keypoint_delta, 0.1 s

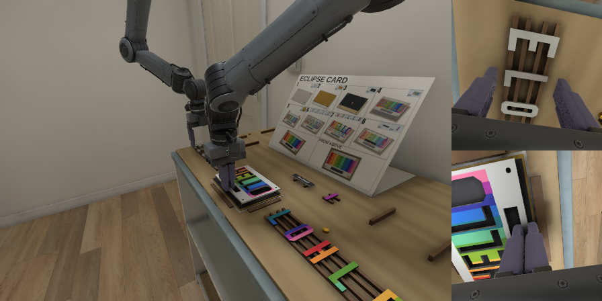R -19 307 508, 0 100 -1, -90 0 -43, 6. L -117 297 832, 0 100 0, 90 0 43, 74. Base. Camera 348, -3 38 92, 100 8 0

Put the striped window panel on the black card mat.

R497505501494499498505499503 L500500499 B500500500
